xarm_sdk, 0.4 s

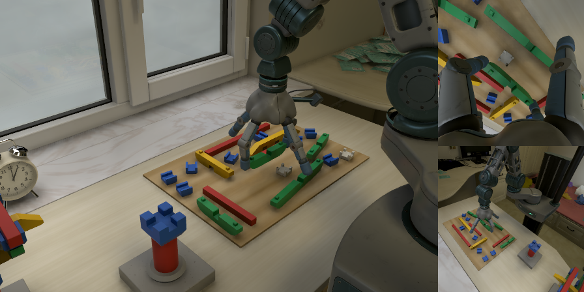R 486 -73 75, 1 0 -100, 0 100 0, 122, tips 0 -70 157, 113 0 147, 0 71 157, -112 0 148. Base. Camera -33 565 568, 63 -59 -51, -68 -73 1
arm.set_servo_cartesian([486.0, -73.4, 74.5, 179.9, 0.3, -180.0])
arm.set_gripper_position(648)
arm.move_thumb(0.0, -70.0, 157.3)
arm.move_index(113.0, 0.0, 147.4)
arm.move_middle(0.0, 71.2, 157.3)
arm.move_ring(-112.3, 0.0, 147.6)
base.move(0.0, 0.0, 0.0)

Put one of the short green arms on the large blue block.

arm.set_servo_cartesian([463.2, 17.7, 117.7, 179.9, 0.1, -179.9])
arm.set_gripper_position(571)
arm.move_thumb(0.0, -65.9, 158.2)
arm.move_index(116.3, 0.0, 143.9)
arm.move_middle(0.0, 65.9, 158.3)
arm.move_ring(-111.1, 0.0, 148.0)
